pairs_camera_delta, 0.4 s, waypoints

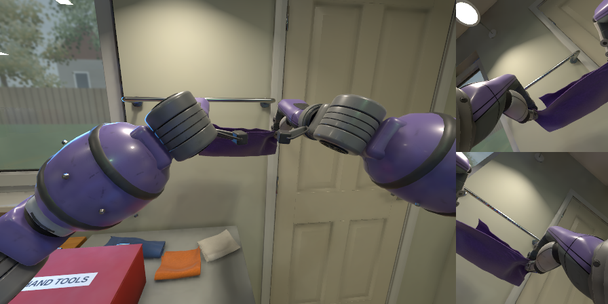R 132 -57 468, -9 40 91, -7 -92 39, 0, tips 15 37 126, 23 49 125, 4 49 127, -13 47 122. L -68 -53 444, -10 39 92, 6 92 -39, 0, tips 13 -37 125, 18 -51 126, 4 -47 126, -13 -47 121. Base. Head -6 12. Camera 1392, 0 -98 -20

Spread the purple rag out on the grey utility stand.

R: position x=+0 y=+1 z=+3 rotation rx=-0.2 ry=+0.0 rz=+0.0 thumb thumb_x=+2 thumb_y=+25 thumb_z=-10 index index_x=-3 index_y=-10 index_z=-4 middle middle_x=+1 middle_y=-9 middle_z=-5 ring ring_x=+0 ring_y=+0 ring_z=+0 | L: position x=+0 y=+1 z=+3 rotation rx=-0.1 ry=+0.0 rz=+0.0 thumb thumb_x=+5 thumb_y=-23 thumb_z=-9 index index_x=+1 index_y=+14 index_z=-5 middle middle_x=+1 middle_y=+7 middle_z=-4 | base forward=-13 left=+2 turn_left=+0.1
